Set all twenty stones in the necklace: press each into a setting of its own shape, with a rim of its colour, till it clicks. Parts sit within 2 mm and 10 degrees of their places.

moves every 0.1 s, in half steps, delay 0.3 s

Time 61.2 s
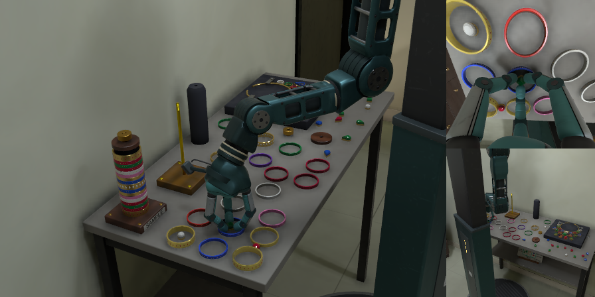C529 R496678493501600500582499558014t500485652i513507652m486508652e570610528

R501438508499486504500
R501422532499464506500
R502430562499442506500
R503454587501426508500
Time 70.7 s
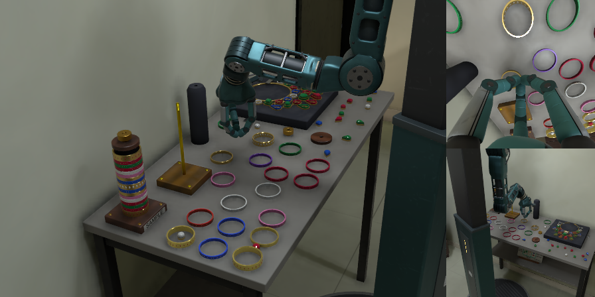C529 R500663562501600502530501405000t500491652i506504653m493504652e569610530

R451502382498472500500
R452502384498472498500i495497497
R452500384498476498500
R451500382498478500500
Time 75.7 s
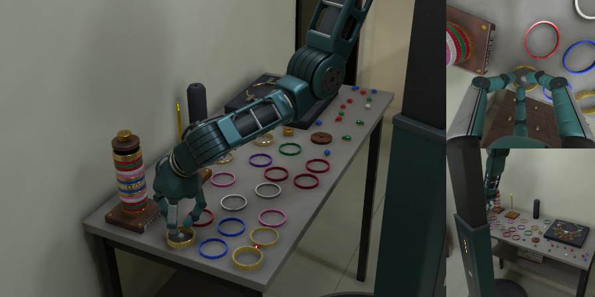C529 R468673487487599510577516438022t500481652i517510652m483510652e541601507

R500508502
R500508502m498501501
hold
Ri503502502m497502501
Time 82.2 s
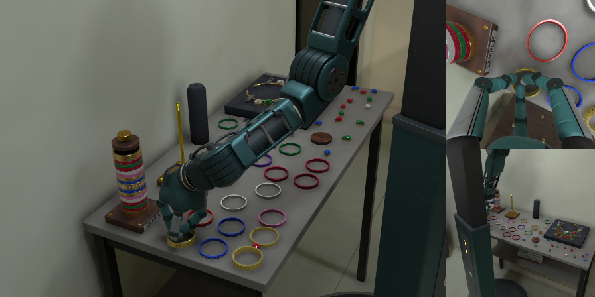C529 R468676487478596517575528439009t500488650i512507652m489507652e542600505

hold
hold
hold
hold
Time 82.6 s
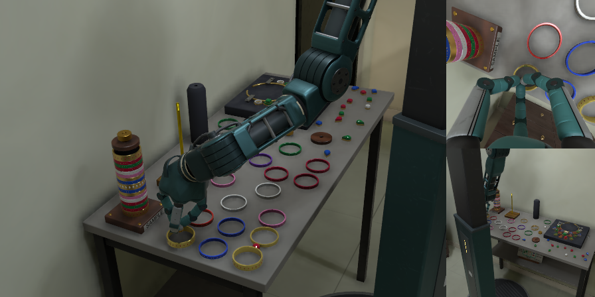C529 R469671487478596517575527439008t500490649i512507652m489507652e544601506

R502494512500502500500
R502490526500504500500
R503494546500508500500t500499500
R504498562500510500500
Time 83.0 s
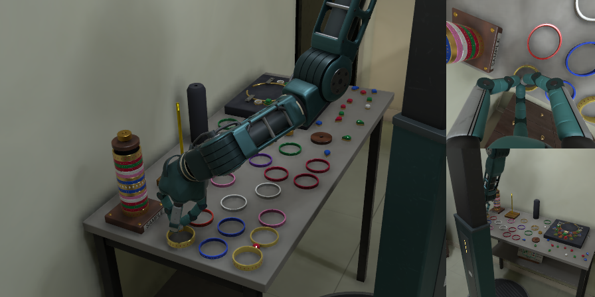C529 R469670487479596517574527439008t500490649i512507652m489507652e544602506

R506502576500512500500
R506502580500514500500
R508502576502514500500
R507504570502512500500
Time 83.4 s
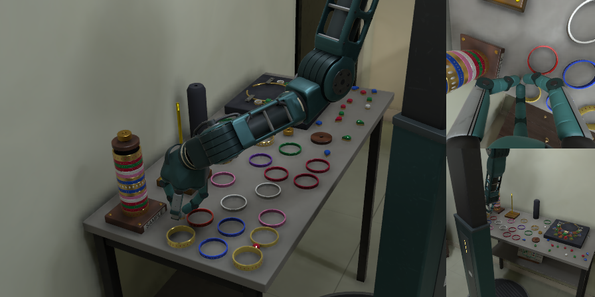C529 R469670498480596518571527435009t500489649i512507652m489507652e546604511

R504504552500508500500
R501506534500506502500
R503516518
R501524506
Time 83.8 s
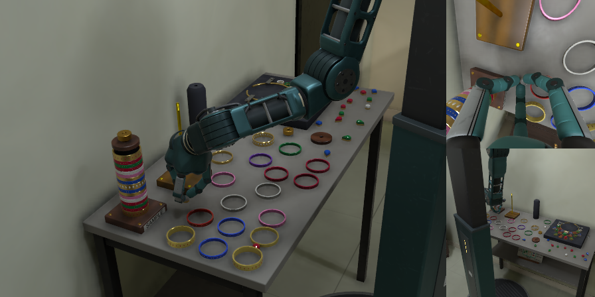C529 R471670514482596520564527428009t500489649i512507652m489507652e551606518

R500524500
R500520498
R500514500
R500508500
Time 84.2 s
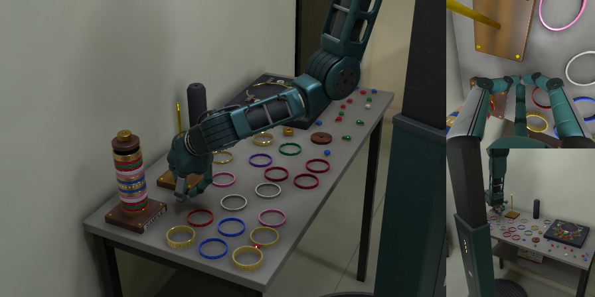C529 R471674517481596520563528427009t500489649i512507652m489507652e551606519

hold
hold
hold
hold
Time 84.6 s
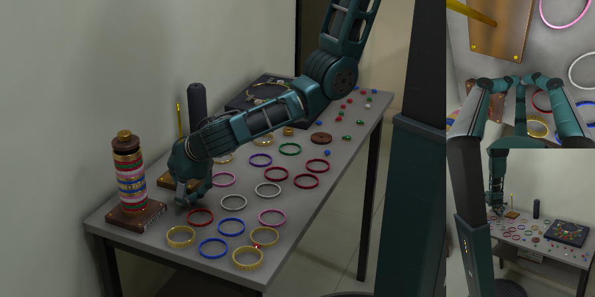C529 R471677517481596521563528428009t500489649i512507652m489507652e550606518

Rt500498501i496497498m504498498
Rt500494503i501500500m498501500
Rt500492503i504503501m495503501
Ri505503501m494503501
Ri505503501m495503501
Ri502501500m498501500
hold
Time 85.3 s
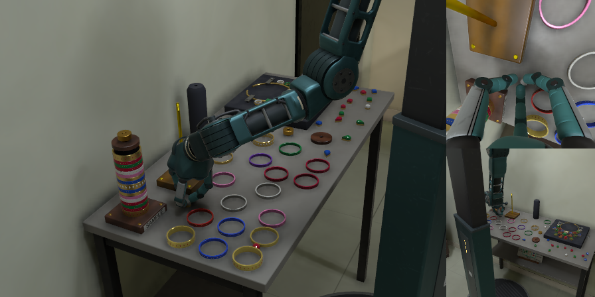C529 R471677517481596521563528428014t500484652i513507652m487507652e550606519

hold
R504480497t500494500i505503500m495503500
R507464493497500496500
R505464495486502486500m496502500
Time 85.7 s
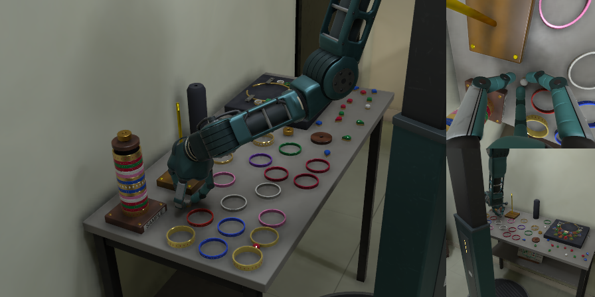C529 R471677517481596521563528428022t500481652i517510652m483510652e550606518

R500474502474502476500
R495484505470500474500
R494496503477498479500
R496500501486498490500
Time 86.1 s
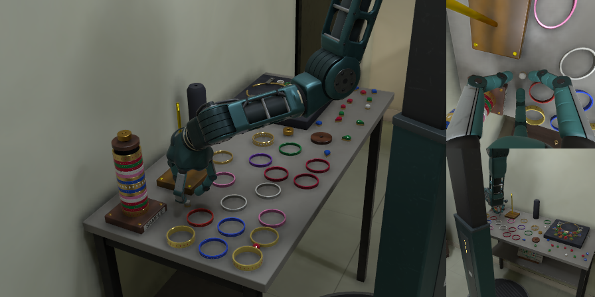C529 R472670515490599511564515425033t500475652i522513652m478512652e550606520

hold
hold
R502498500
hold
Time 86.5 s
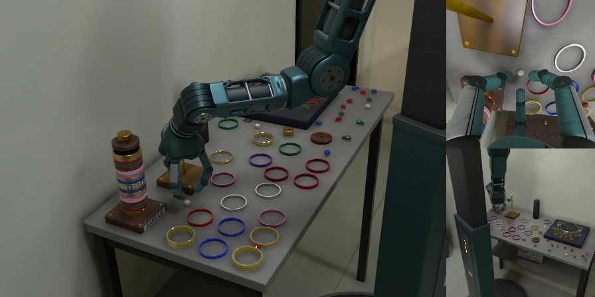C529 R472670516500600499566500425034t500475652i522513652m478513652e547605521

hold
hold
R500518502502500498500t500505500i496497500m504498500
R500536502
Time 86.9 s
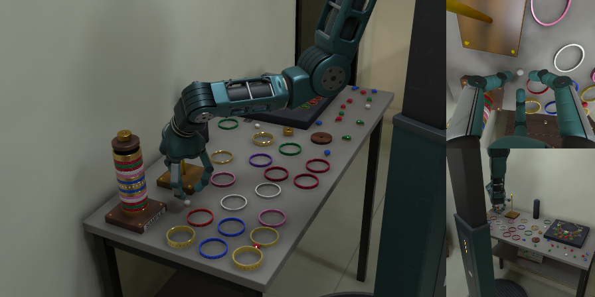C529 R472669515499600499566500425034t500475652i522513652m478513652e547605521

R498538502t500505500i496497500m504498500
R498532500t500505500i495497500m504498500
R500522500t500505500m504498500
R500514500t500505500i495497500m504498500
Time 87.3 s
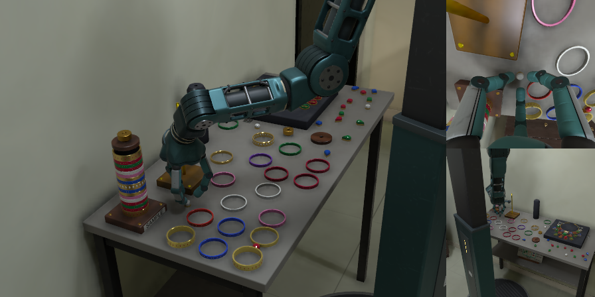C529 R472675516501600500566500425025t500480652i518510653m482511652e545605521

R500506500t500505500i495497500m504498500
Rt500505500i495497500m504498500
R502504500t500501500i499499500m501500500
Rt500503498i495497497m505497497
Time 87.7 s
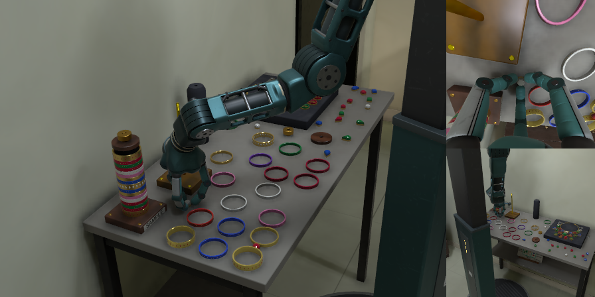C529 R472678516500600500566500425014t500486653i513508653m486508653e544605521

Rt500506496i491495495m509495495
Ri491495495
hold
hold
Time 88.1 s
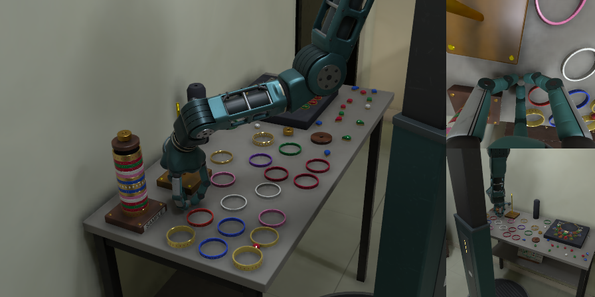C529 R472678516500600500566500425012t500487653i512507653m487508652e544605521

R502480500
R507456503502504500500
R530446522505516503500
R558450546507530505500
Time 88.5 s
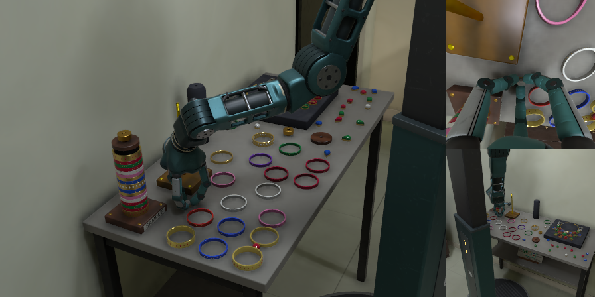C529 R472677516501600500566500425011t500487652i512507652m487508652e545605521

R572460570507540505500
R570470586505544505500
R562480600504544501500
R551488605502544500500
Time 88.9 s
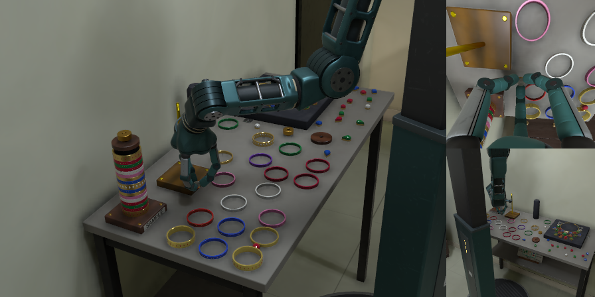C529 R479667522498600504554504416011t500487652i512507652m487508652e552607523

R543492609500542500500
R541494611500540498500
R540496613500538498500
R536498614500538498500
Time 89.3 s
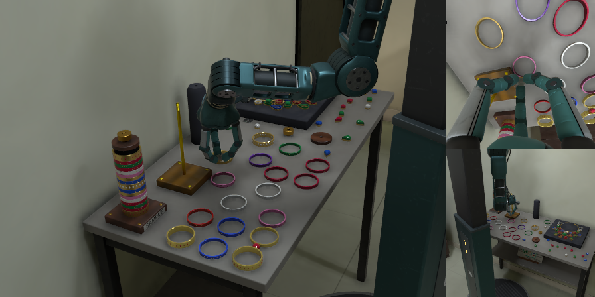C529 R493663546498600506521506402011t500487652i512507652m487508652e564609529

R534498616500538500500
R532498616500538500500
R532500614500536498500
R532500616500536498500
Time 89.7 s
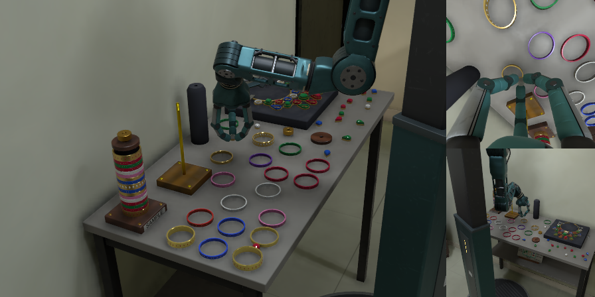C529 R501662570500600504493504400011t500487652i512507652m487508652e563609532

R532500616500536500500
R533500618500536500500
R532500616500536500500
R530500617500536500500
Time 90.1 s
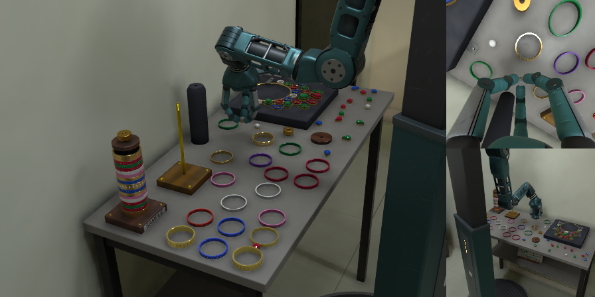C529 R508662594501600502466503406011t500487652i512507652m487508652e557608540

R530498617500536500500
R530498613500534502500
R526498589500528502500
R520498564500520500500
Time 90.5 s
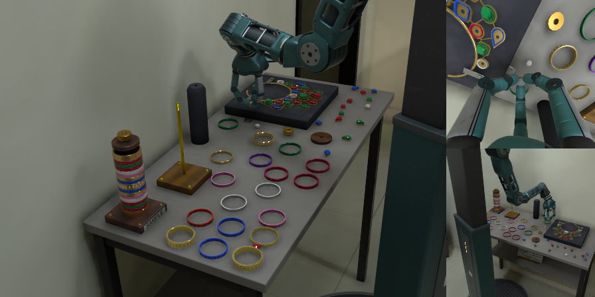C529 R515663619501600501443501418011t500487652i512507652m487508652e549602555

R511498533500510500500
hold
hold
hold
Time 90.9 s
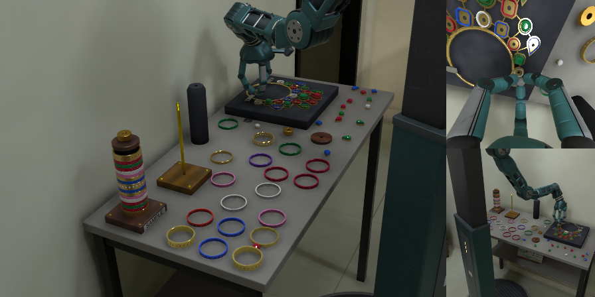C529 R520662634500600500431500428011t500487652i512507652m487508652e545596568

hold
hold
R498518500
R498532500
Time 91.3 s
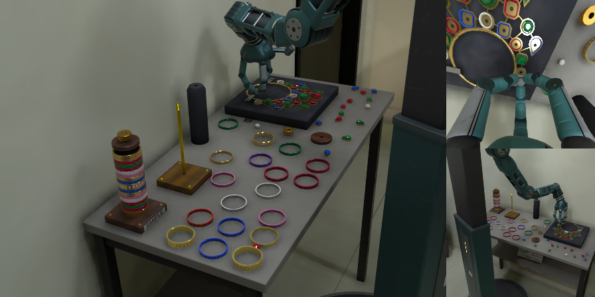C529 R520662633500600500431500428011t500487652i512507652m487508652e545596567

R500532500
R500522500
R500516500
R500512500
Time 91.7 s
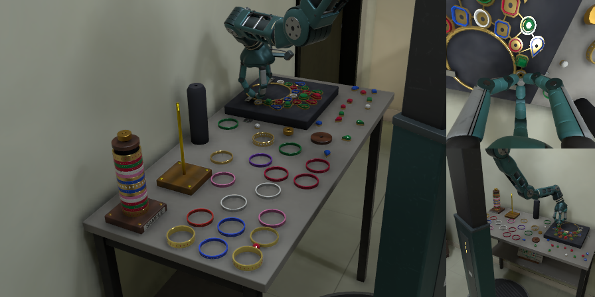C529 R519667633500600500431500428011t500487652i512507652m487508652e544595568

hold
hold
R498504500500502500500t500504499i494497497m506496497
Rt500501500i498499499m502499499
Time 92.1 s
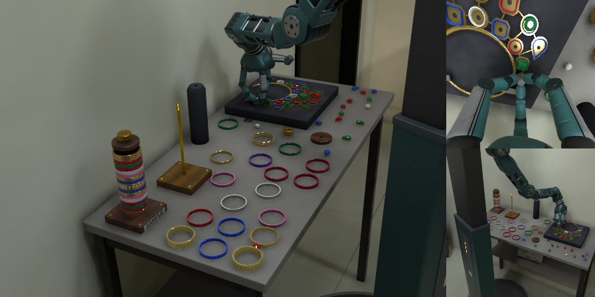C529 R520669633500600501431501428011t500487652i512507652m487507652e544594569

R500504500500502500500t500499500i501500500m499500500
Rt500498500m499501500
Rt500497500i501501500m498501500
Ri502501500m498501500
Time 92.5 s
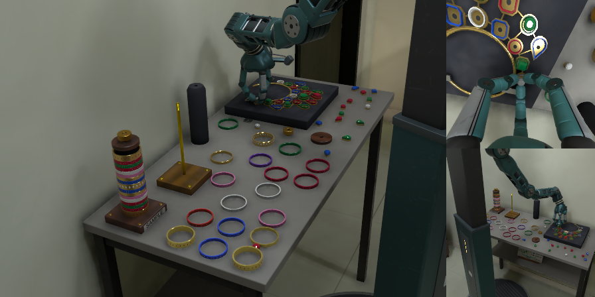C529 R519669634500600501430501429013t500487652i513508653m486508652e544594569

R500498500t500496501m498501500
R500492500t500495501i502501500
R500492500
hold
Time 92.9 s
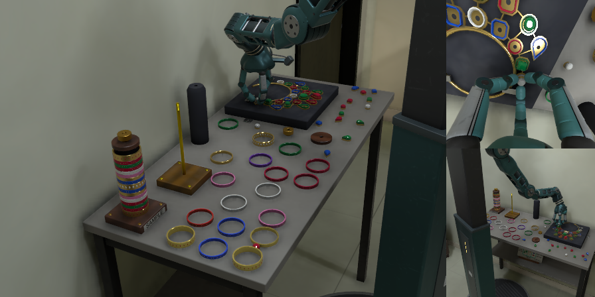C529 R519669634500600501430501429017t500485651i515509653m484509652e544594569

hold
hold
R500490498t500504501i495497500m504498500
R498482498
R498486498t500504500m504498500
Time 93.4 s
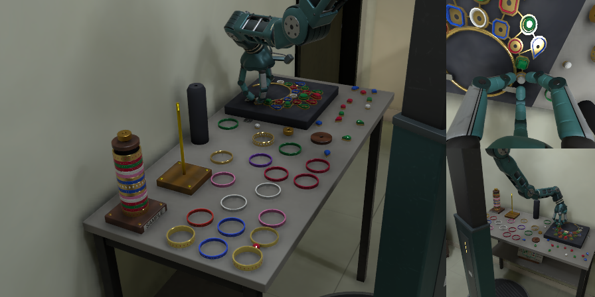C529 R519668634500600501430501429021t500482652i516509653m484509652e544595569

R498496500t500505500i495497500m504497500
Rt500505500i495497500m504498500
Rt500505500i495497500m504497500
Rt500505500i494497499m505497500
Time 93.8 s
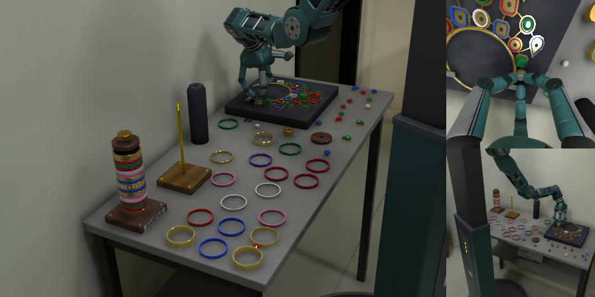C529 R519666633500600501430501429012t500485653i512507653m487508652e544595568

R500504500t500505500m505497500
R502512498t500503499i498499499m503498499
R501520496t500505497i493496496m506497496
R503526495t500507496i489494494m509495494
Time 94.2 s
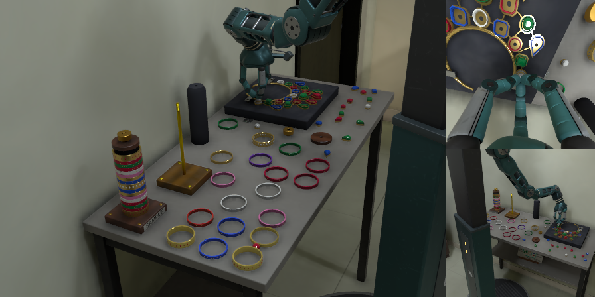C529 R519666633500600501430501429001t500492653i507504653m492505653e544595568

R503530495
R503536493
R503540493
R503540493
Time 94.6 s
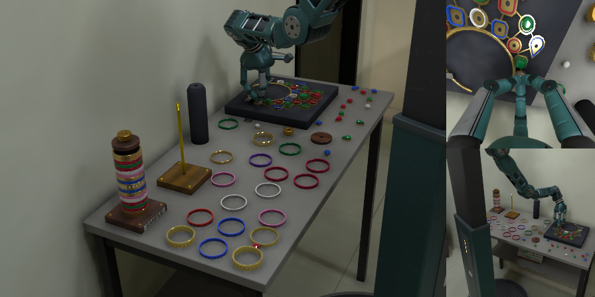C529 R519667633500600502430501429000t500492653i507504653m492504653e544595569

hold
hold
R502510498t500504498i491495495m507496496
R498484498494502499500t500495500i500500498m499501498
R496470486496510499500t500486500i511506499m490506499
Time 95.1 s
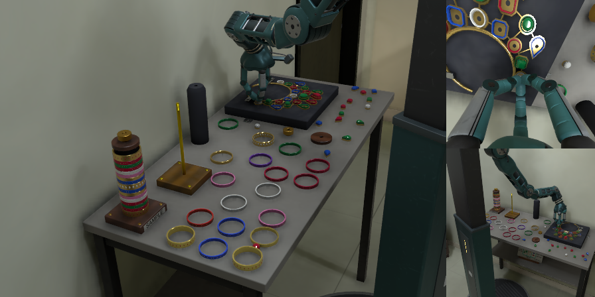C529 R519668633500600503430502429000t500493652i508504653m492505653e544594569

R497468466500520500500t500483501i515509500m486508501
R498480436500532502500m488507501
R495494416500542500500
R490508410500544500500t500499500
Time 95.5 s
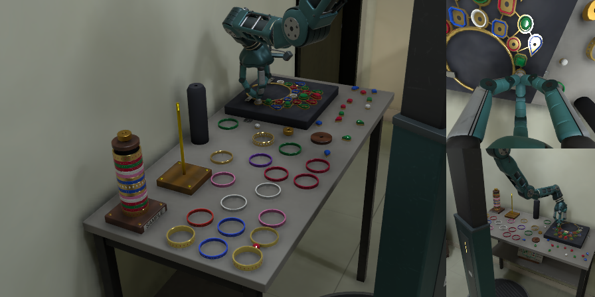C529 R519665633501600500428501431006t500487652i509505652m490506651e544596567

R489522419500544500500
R493534442498536500500
R499538468498526500500
R500526488498514500500
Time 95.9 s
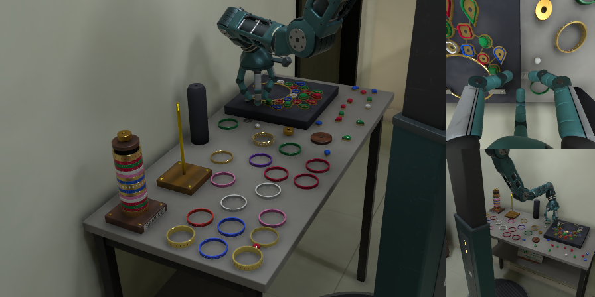C529 R517664614500600501410501457033t500475653i522512653m479512652e546601557

hold
hold
R500500500
hold
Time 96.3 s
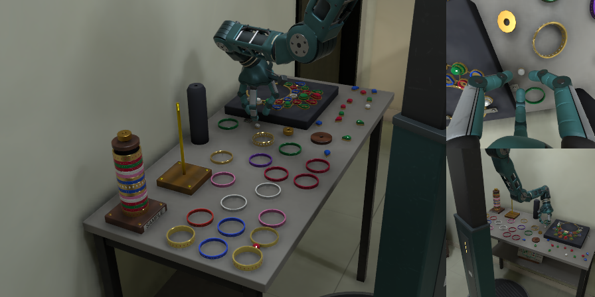C529 R517670608500600501404501472033t500475653i522513653m478512652e545601557

hold
hold
R502516498t500506500i495497500m504498501
R503532495m504498501
R504538497t500506500i495497500m505497500
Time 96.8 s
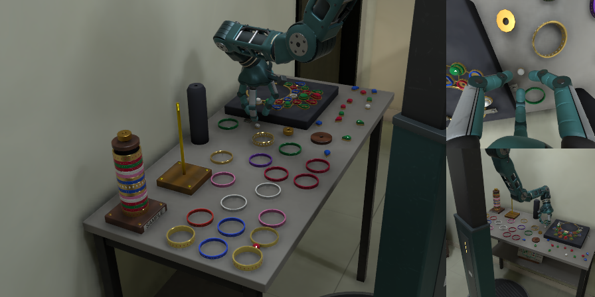C529 R517670608500600500404500472033t500475653i522513653m478512652e545601557

R500532500t500506499i495497499m506497499
R500522500t500506500i495497500m506497500
R500514500t500505500i495497500m505497500
R500506500t500505500i496498500m505497500
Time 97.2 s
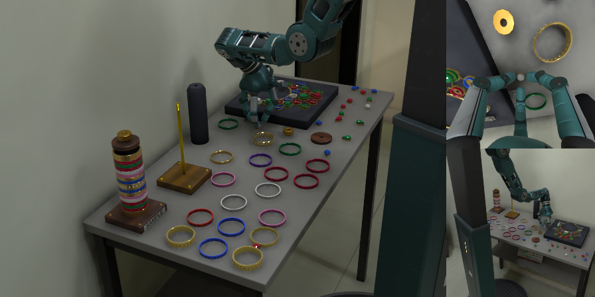C529 R517676608500600500404500472022t500482653i517510653m483510653e545600558

Rt500502499i498499499m502499499
Rt500505497i494496496m506496496
R500504500498500500500t500507496i491495495m509495495
Rm509495495
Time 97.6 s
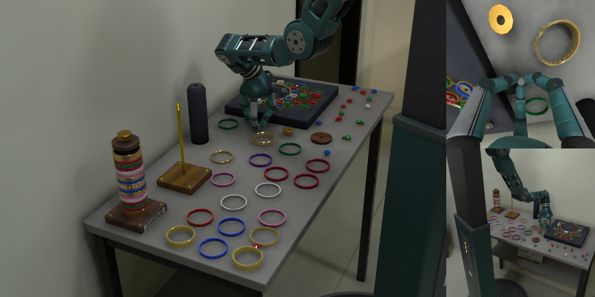C529 R517678608500600501404500472013t500487653i513508653m487508653e544600558

hold
hold
R500468500
R505434503500498500500
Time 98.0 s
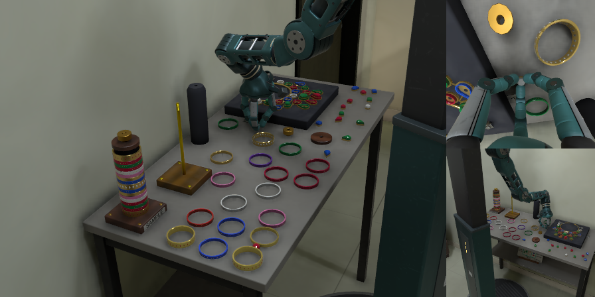C529 R517678608500600500404500472011t500487652i513507652m487507652e544600558

R519422521500492500500
R539436541500488500500
R554460560500490500500
R564484571500492500500
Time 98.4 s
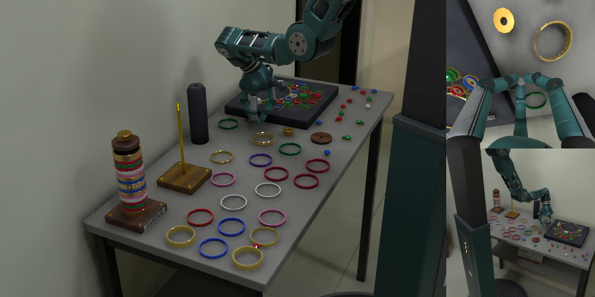C529 R517672608500600500404500471011t500487652i513507652m487507652e546601557

R567498577500492498500
R567500579500492498500
R565500577502492500500
R564500573502490500500
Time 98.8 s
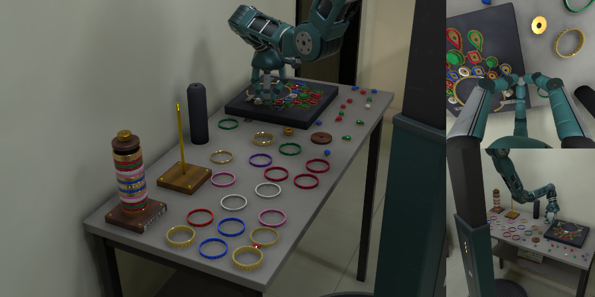C529 R530662621500600500407499464011t500487652i513507652m487507652e551600562

R554502558502492500500
R537502543502494500500
R518502524
hold
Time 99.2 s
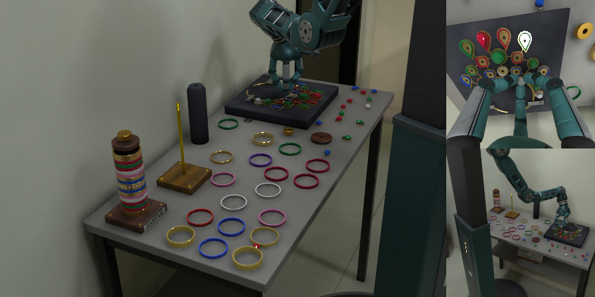C529 R543663637500600499409500458011t500487652i513507652m487507652e554597571

hold
hold
hold
hold
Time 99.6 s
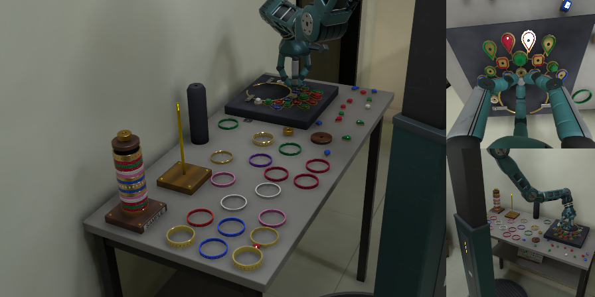C529 R547663642500600500410500456011t500487652i513507652m487507652e555596573

R500514500
R500526500
R500528500
R500522500
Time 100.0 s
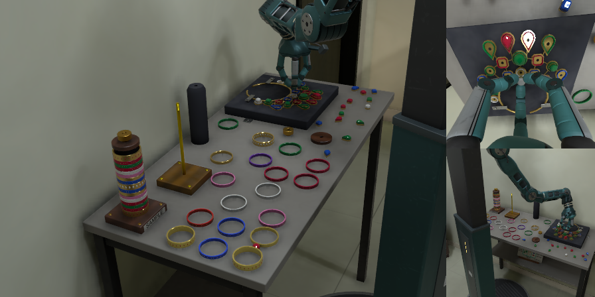C529 R547663642500600500410500456011t500487652i513507652m487507652e555596573

R502516500
R502512500
R500506500
hold
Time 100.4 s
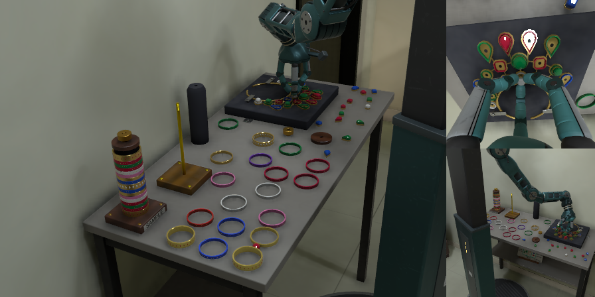C529 R547669642500600500410500456011t500487652i513507652m487507652e555595574

hold
R500502500500502500500t500503499i496497498m504498498
Rt500501500i499500500m500500501
Rt500499500i501500500m499501500
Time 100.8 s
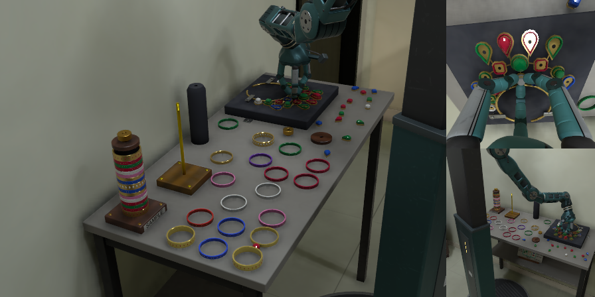C529 R547670642500600500410500456011t500487652i513507652m488507652e555594575

Rt500498500i501501500m498501500
Ri502501500m498501500
Rt500497499i502501499m497502500
R500494500i502501500m496502501
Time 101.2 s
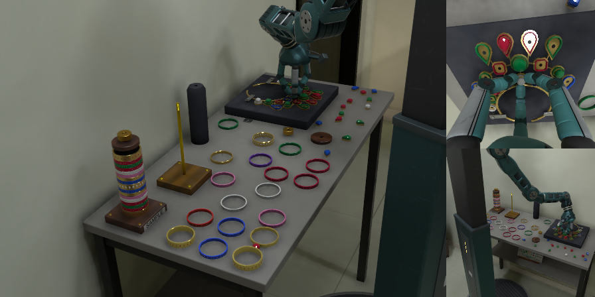C529 R547670642500600500410500457014t500486653i514508653m487508652e555594575

R500490500t500498500m495503501
R500492500
Rt500499500m499500500
Rt500499500m501499500
